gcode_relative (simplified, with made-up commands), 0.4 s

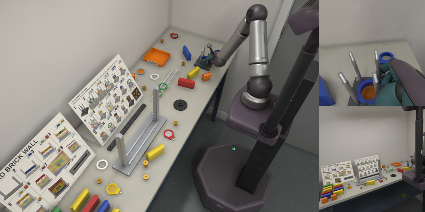R 462 -333 49, 69 -13 -72, -19 -98 0, 31, tips 15 14 124, 14 77 125, 7 45 63, -11 43 56, -22 41 51. Base. Camera 1 1083 1258, 32 -56 -76, -86 -50 0

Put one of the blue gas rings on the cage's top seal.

G91 G1 X2.0 Y-2.9 Z1.3 A0.0 B0.0 C0.0 S16.5
